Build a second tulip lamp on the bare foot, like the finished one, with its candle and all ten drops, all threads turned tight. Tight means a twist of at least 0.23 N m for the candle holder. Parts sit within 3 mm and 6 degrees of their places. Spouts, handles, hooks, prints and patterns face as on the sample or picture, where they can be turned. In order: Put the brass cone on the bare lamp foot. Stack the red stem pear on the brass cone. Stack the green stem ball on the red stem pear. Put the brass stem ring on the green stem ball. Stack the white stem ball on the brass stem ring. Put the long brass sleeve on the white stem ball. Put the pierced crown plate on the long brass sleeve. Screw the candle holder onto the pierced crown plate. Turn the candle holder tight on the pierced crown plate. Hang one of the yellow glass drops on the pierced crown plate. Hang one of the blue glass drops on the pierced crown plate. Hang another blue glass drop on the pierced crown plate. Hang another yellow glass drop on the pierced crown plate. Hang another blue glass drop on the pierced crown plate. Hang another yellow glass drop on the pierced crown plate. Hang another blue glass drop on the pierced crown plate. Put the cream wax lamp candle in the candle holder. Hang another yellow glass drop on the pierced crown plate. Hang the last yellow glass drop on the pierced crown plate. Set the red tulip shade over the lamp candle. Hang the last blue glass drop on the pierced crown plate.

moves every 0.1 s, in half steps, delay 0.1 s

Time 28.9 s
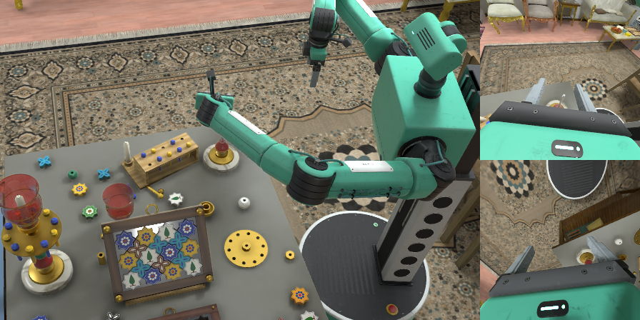C548 R578792615500600500503500400110e592757706 L500788576504550587600500495061e565750464

B506436545
B507432548
B507430550
B508428551
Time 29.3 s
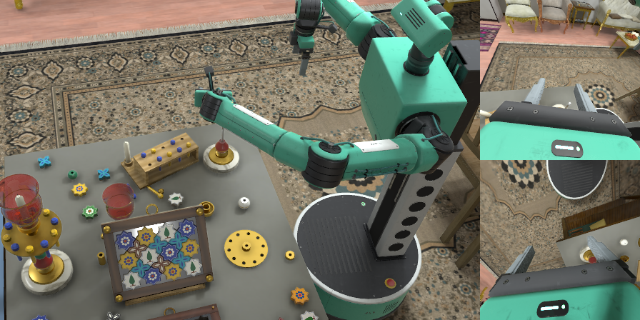C548 R567791630500600500517500401110e568757723 L495788580492550586600500509061e575750479

B508427552
B508427551
B507425553
B507427552
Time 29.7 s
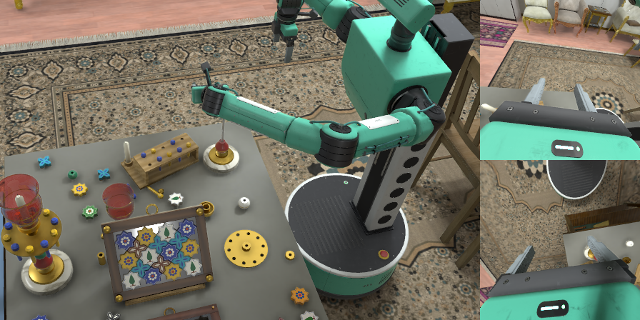C548 R550792646500600500534500406110e538757737 L488788585477550584597500526061e584750497

B508428551
B508429550
B507431549
B507433547
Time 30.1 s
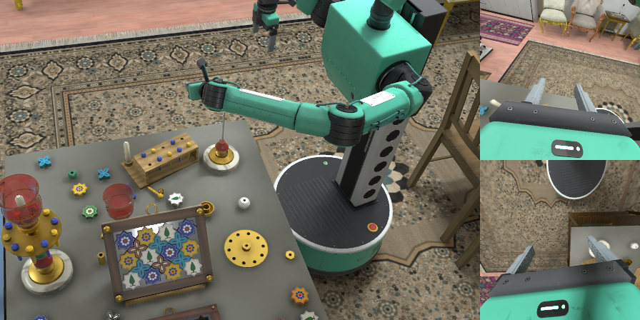C548 R535792657500600500546500411110e508757745 L482788588466550580592500539061e589750516

B506436545
B506438544
B506443541
B505447537
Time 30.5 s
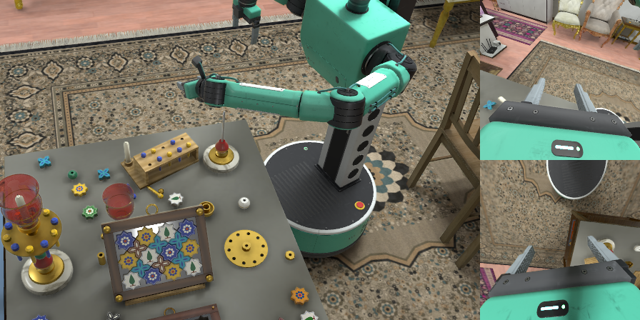C548 R519792665500600500558500418110e481757749 L476789589456550575586500551061e592750532

L503500500 B504452534
B504456531
B503462527
B502466523
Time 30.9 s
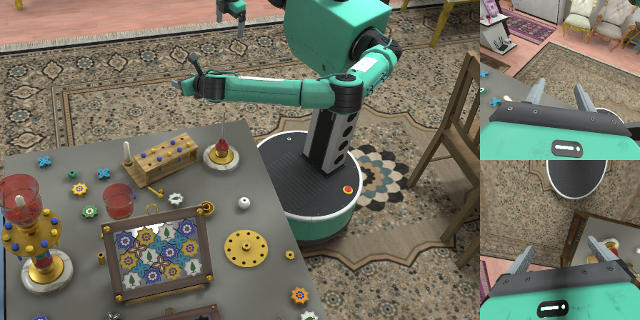C548 R507791669500600500566500425110e461757749 L472788590449550570581500559061e592750544

B502472519
B502478515
B501485511
B501491507
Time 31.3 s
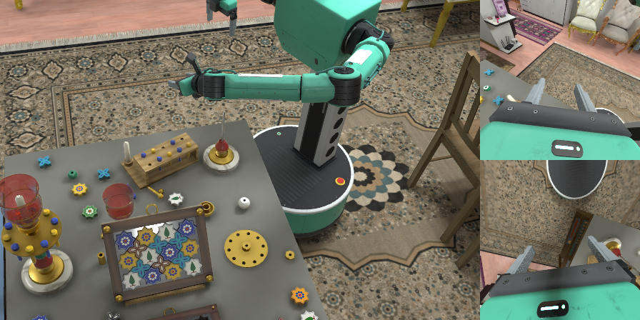C548 R499792672501600500570500428110e452758749 L468789591445550567577500563061e591750550

B501495504
B502492507
B502481515
B504468525
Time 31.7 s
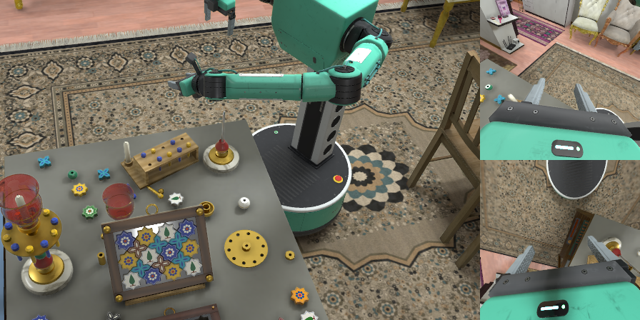C548 R498791671500600501571500430110e446758748 L469788589443549566576500565061e591750553

B505457533
B506448540
B507440545
B508437549
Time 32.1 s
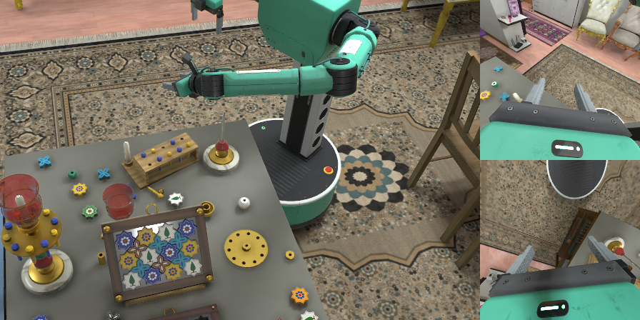C548 R484792673500600500578500437110e424757743 L463789589437550560569500573061e591750565

B508435551
B508438549
B508441545
B507447541
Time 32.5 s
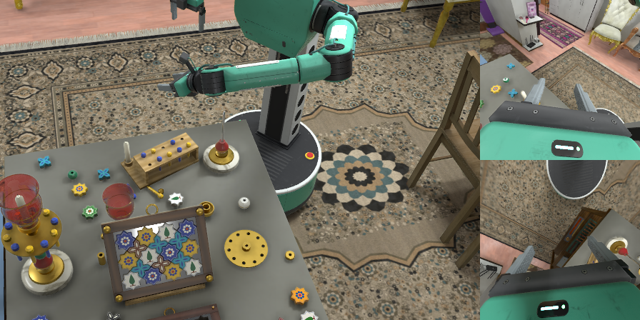C548 R464791672500600500587500451110e397757733 L458788586428550548556500583061e588750582

B505455535
B504464528
B503477518
B501489508
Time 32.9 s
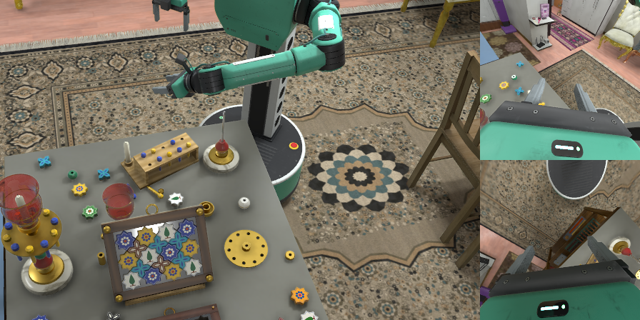C548 R454792670500600500591500458110e382757725 L455788584424550542549500587061e585750590

B503494505
B508490511
B514480519
B520470527
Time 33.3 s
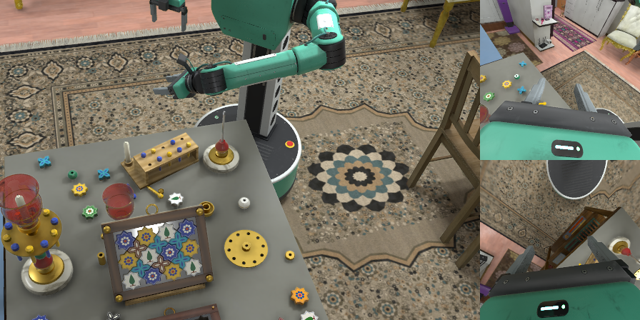C548 R453791667500600500592501461110e376757719 L457788580423549540546501589061e584749591

B525462533
B530456539
B535450545
B537449549
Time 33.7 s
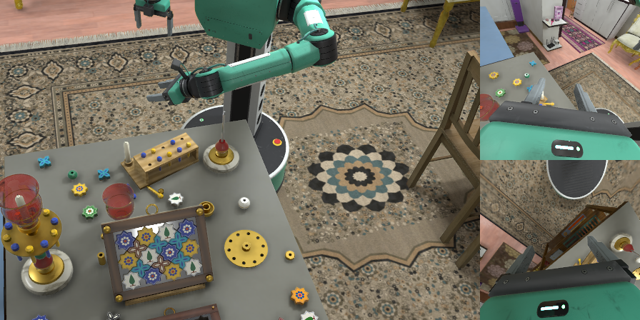C548 R438791655500600500596500471110e356757695 L450788569419550532537501593061e576750592

B539447551
B539446551
B538447551
B535450547
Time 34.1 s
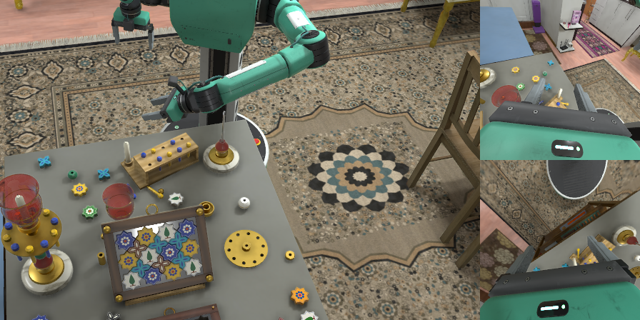C548 R423792633500600500599500486110e336757661 L448788550415550519522500597061e570750593

B532455542
B528460538
B523467531
B516476523
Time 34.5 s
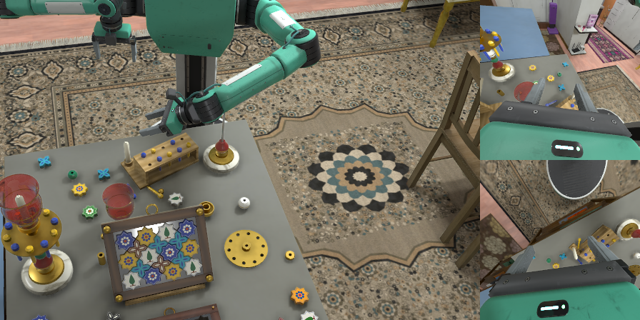C548 R413792614500600501600500498110e324757633 L449788534414550509510500599061e565750592

B510485514
B504493506
hold
hold
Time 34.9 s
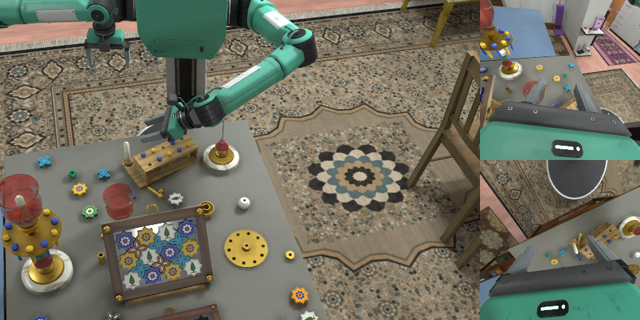C548 R411791609500600500600500502110e322757627 L449788531413550506507500600061e563750592

hold
hold
hold
hold
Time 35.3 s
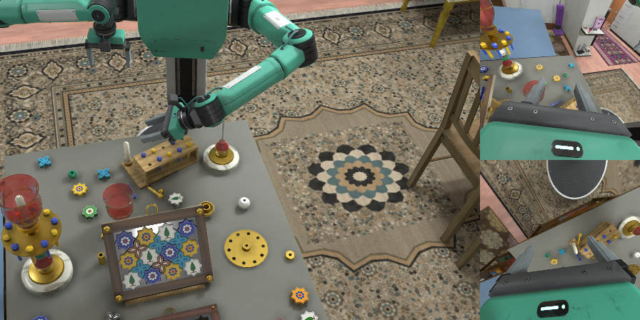C548 R411792608500600501600500502110e322757627 L449788530413550506507500600061e563750592

hold
hold
R490510487506508500460 L520514495500494500493
R478520471514516500460 L541528485499488499500
R471532456520524497460 L565542475500480497500
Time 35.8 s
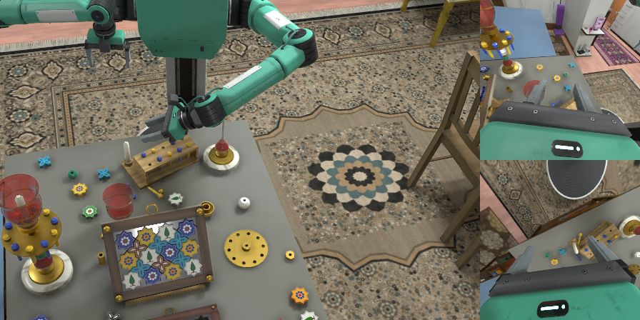C548 R409793606500600504600500498091e321760627 L452790529413550503504500600054e566751593

R465544447523528497475 L582552467500476497500
R464556446524530496500 L588556467500474497500
R464566446524530496500 L591558464501472496500e545504523
R462572444523530495500 L591556464501472496500
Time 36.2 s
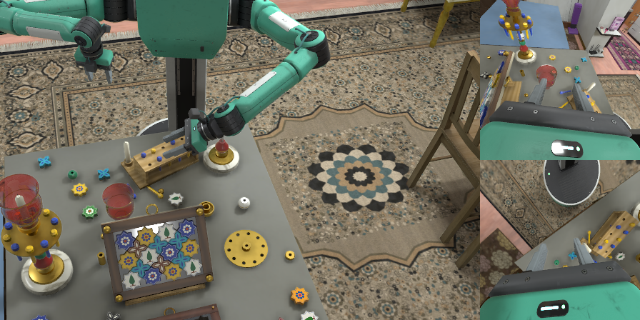C548 R402803595505598521597500477055e319768629 L469801522415552488486500599054e577754598

R464574443521530493500e497526500 L589556466500474494500
R464576443521530490500 L589558466501474496500
R465576442523530489500 L591558464501472496500
R467578440521530487500 L592560466501472496500
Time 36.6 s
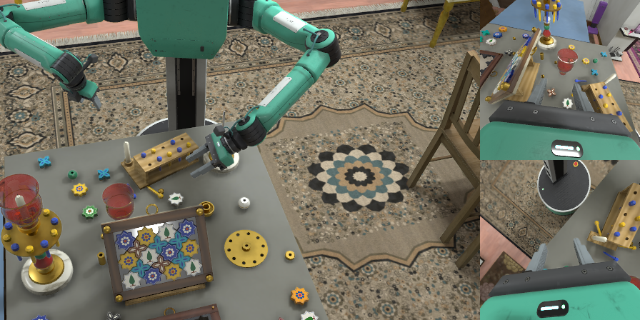C548 R394819582517592535590500456055e318774629 L488813514421555472466500594054e585757602

R468576439519530487500 L592558466501474496500
R468574442517530486500 L591556467501474496500
R467574440519530485500 L589556466500472497500e517512511
R467574440517530483500 L591558467501472499500
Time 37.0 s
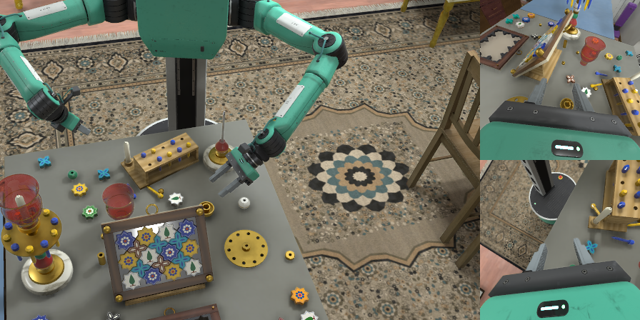C548 R387835569535583543577500437055e320782625 L508826506430557457448500585054e591761605

R467574437516530482500e524534468 L592556466503474497500
R467574437516530482500e529536466 L591556467501474496500
R470572437514530483500e534540461 L592558466501472496500
R474562447510526485500 L592558466503472497500
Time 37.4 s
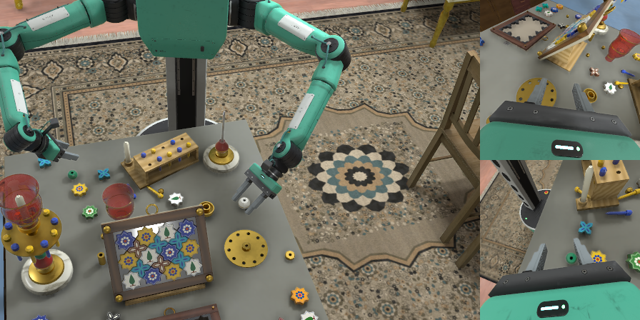C548 R379851555556571543561500421055e326791619 L528838499441559445432500573054e594767606

R481544460507518487500 L592556468503472497500
R489524480504510493500 L592556468503472497500
R497508494 L592558468503472497500
L592558468503472497500
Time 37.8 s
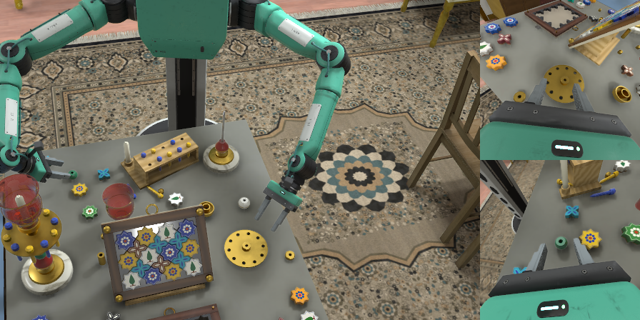C548 R376859548566564540552501414055e330796615 L548851491454562436418500558054e594774606

R501500501 L588554470503474497500
L574544475501478499500
L553532482501484499500
L527516493
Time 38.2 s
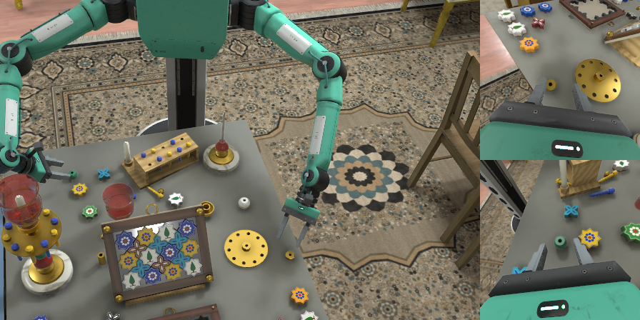C548 R376859548565564540552501414055e330796615 L566862485467564430410500543054e592781604

L507506499
L500500500500498500500
hold
hold
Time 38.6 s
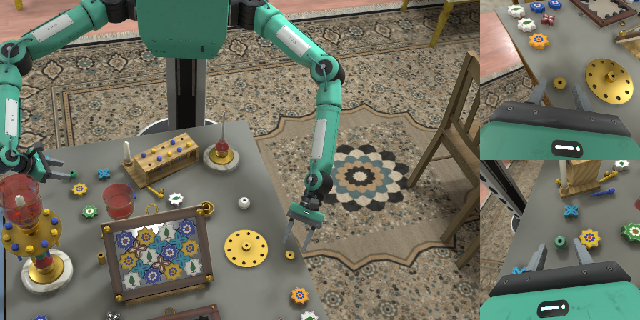C548 R376859548565564540552500414055e330796615 L568863484469564430408500540054e591782604

hold
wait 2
R499502501 L496498501
hold
hold
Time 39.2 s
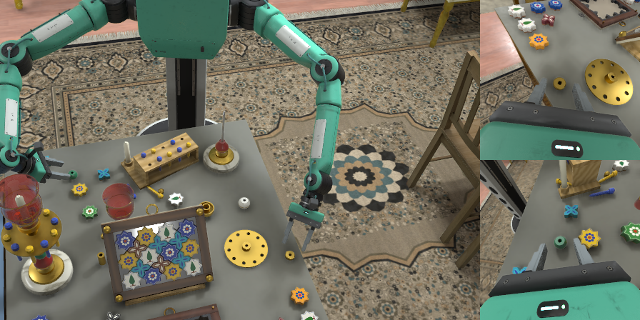C548 R376859548565564540552500414055e330796615 L567863484469564430408500540054e591782604

hold
R508512509
R517524514
R520532517
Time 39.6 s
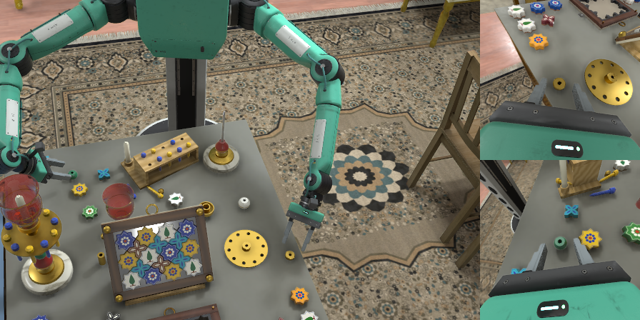C548 R378862549565564540552500414055e329797616 L568863484469564430408500540054e591782604

R521534516499500499492
R515532513
R506524506500500500496
R501514504
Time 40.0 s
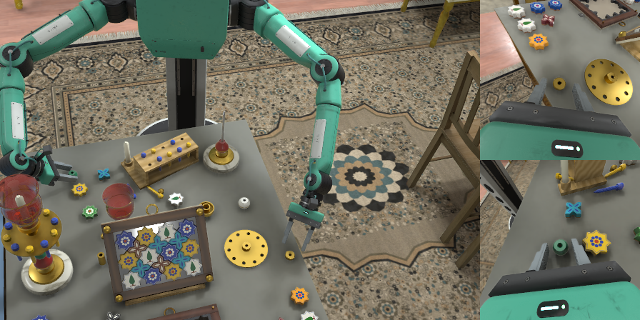C548 R381868552566564540552500414043e330799616 L568863484469564430408500540054e591782604

hold
hold
R499500501500500500492
hold
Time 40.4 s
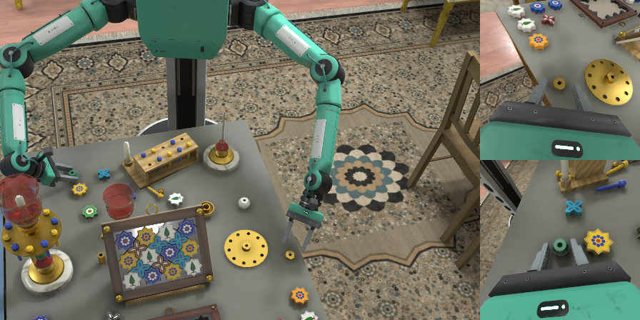C548 R381868552565564540552500414035e330800616 L568863484469564430408500540054e591782604

R500502500500500500492
hold
R499500501
R500490503
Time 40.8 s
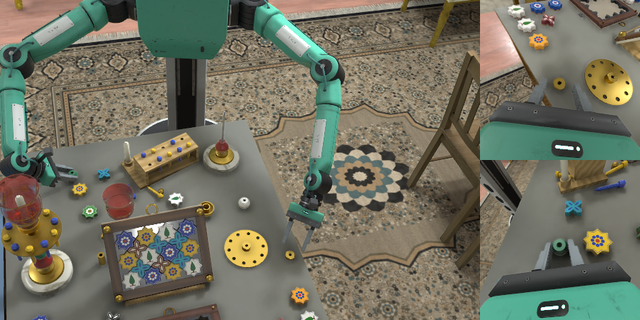C548 R381868551565564540552501414032e330800616 L568863484469564430408500540054e591782604

R500476503499500499492
R511460503
R528450506501498499500
R558446508503496497500e503474492
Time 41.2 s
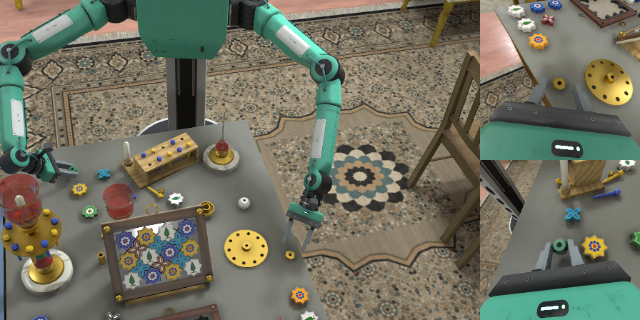C548 R384861552566564540552500415031e328797617 L567863484469564430408500540054e591782604

R583446511504494493500
R599446512504492493500
R599446512504492493500
R597446514504494493500
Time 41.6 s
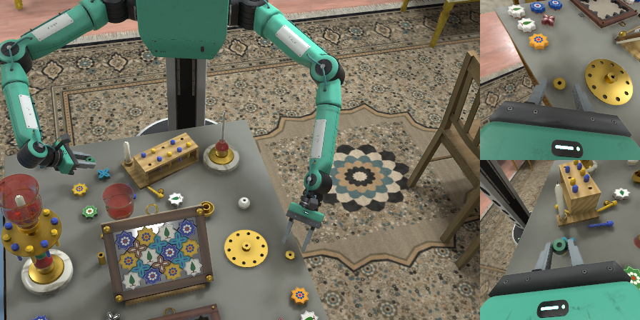C548 R404849554566560545557500418031e331794613 L568863484469564430408500540054e591782604

R597446514504494493500e527488471
R597448514504494493500e531484466
R596450515503496494500
R597450517501498496500
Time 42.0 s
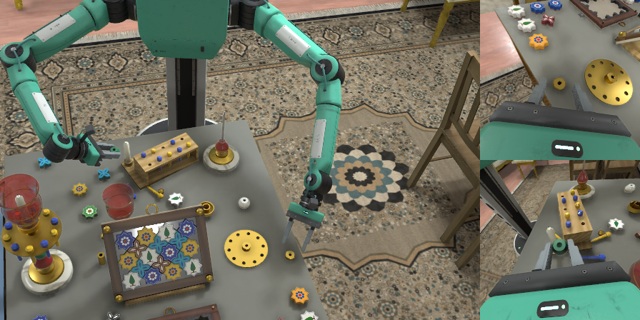C548 R425837556566556550560500420031e337791607 L568863484469564430408500540054e591782604

R596450518500498497500
R597450519e539480465
R597450519500500500500e541476465
R597454522499502501500e543478467
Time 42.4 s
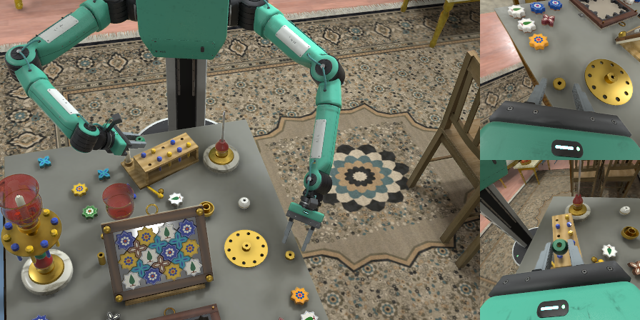C548 R446826560566555550561500420031e345788600 L568863484469564430408500540054e591782604

R596456524499504501500e544478468
R596456526497506503500e548474467
R596454526496506504500e551468467
R596456526496508504500e553464468
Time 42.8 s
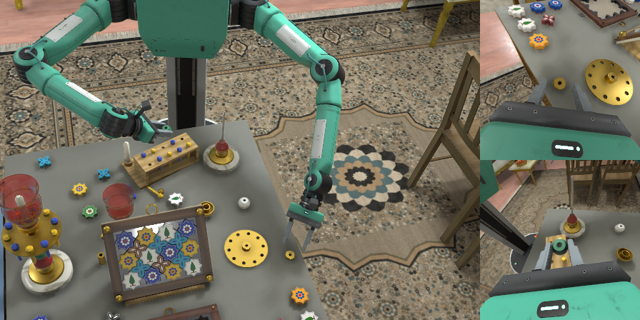C548 R470816566566559546557500418031e354782593 L568863484469564430408500540054e591781604

R594456525497508506500e561458468
R594456525496508507500
R590460526494506506500
R573466523496506504500
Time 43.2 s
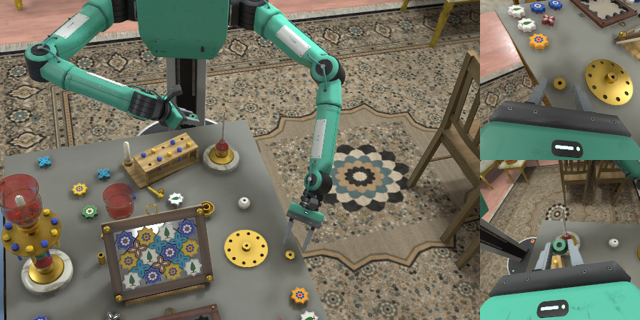C548 R489808570566563542554500416031e367773587 L568863484469564430408500540054e591781604

R552474516
R527486510
R507496504500502500500
hold
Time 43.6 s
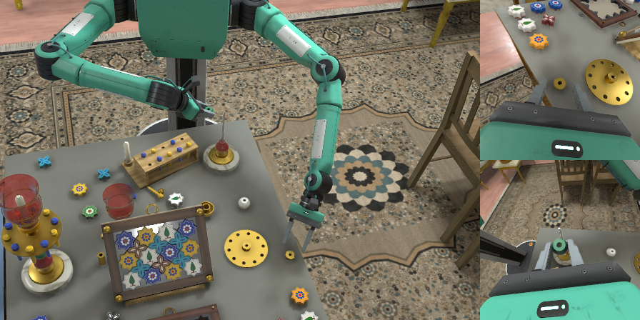C548 R496804572566564540552500414031e373770585 L568863484469564430408500540054e591781604

hold
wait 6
R496500501
hold
R497500503
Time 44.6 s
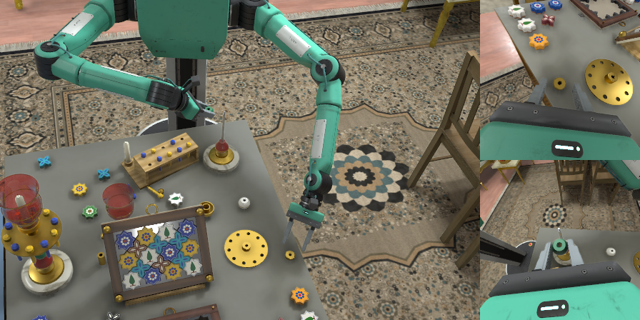C548 R496804572566564540551500414031e372770585 L568863484469564430408500540054e591781604

hold
R501500504
R513500510
R527502519
R538502527e531488492
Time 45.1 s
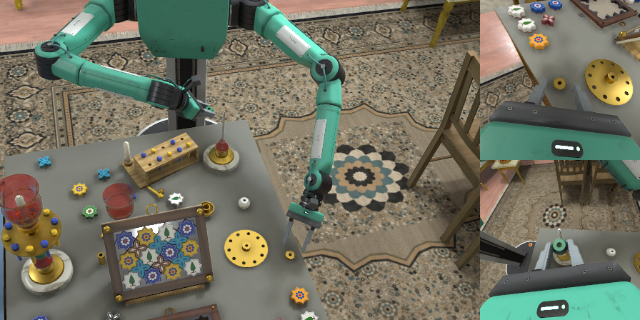C548 R499804574566564540551500414031e375770584 L568863484469564430408500540054e591781604

R544502530e534486492
R542502529
R532504524
R518510516
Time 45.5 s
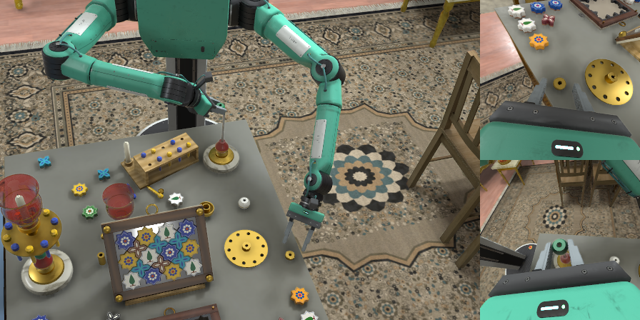C548 R507804578566564540551500414031e381768583 L568863484469564430408500540054e591781604

R504516507
R497520503
R496522501
R497534503
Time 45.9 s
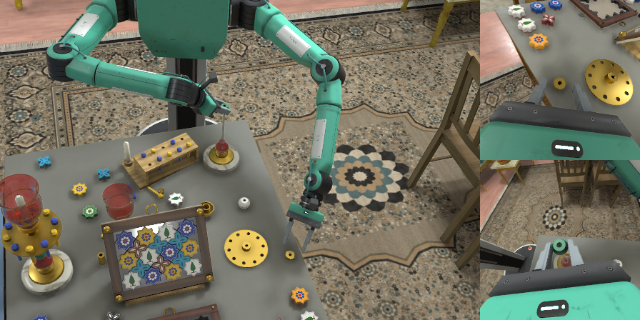C548 R509808580566564540551500414031e382770582 L568863484469564430408500540054e591781604

R499548501
R499568501
R497584500e506540497
R499590501e507544499
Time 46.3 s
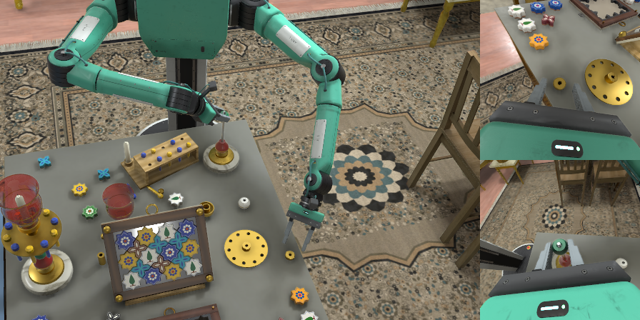C548 R509819580566564540551500414031e382778582 L568863484469564430408500540054e591781604

R499590501e506546500
R497584503
R497572500
R499550501
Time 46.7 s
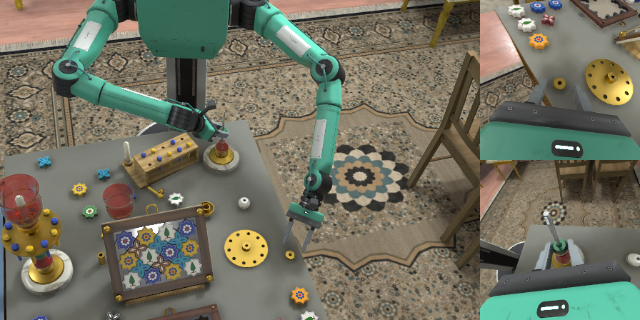C548 R509838580566564540552500414031e384788582 L568863484469564430408500540054e591781604

R499532501500500500514
R496516501
R496504501
hold
